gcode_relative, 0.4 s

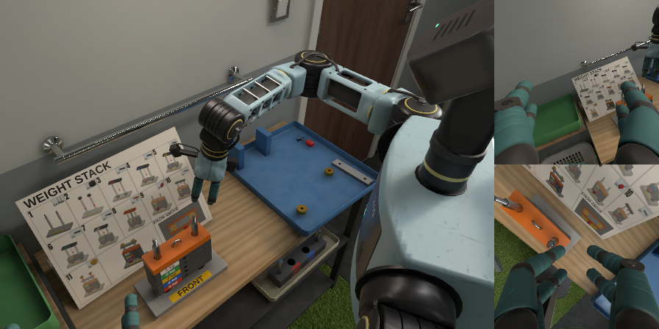R 473 -95 248, 22 -1 -98, 27 -96 7, 28, tips 19 -22 131, 19 21 131, -19 22 131, -19 -22 131. L 444 322 416, 77 -63 -7, -62 -72 -32, 112, tips 19 66 131, 19 -66 131, -19 -66 131, -19 66 131. Base. Camera 190 451 871, 24 -71 -66, -94 -34 3

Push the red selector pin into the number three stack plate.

T1 G91 G1 X-21.2 Y-61.7 Z4.4 A9.0 B-0.8 C-27.7 S28.5
T2 G91 G1 X-0.1 Y-0.3 Z0.1
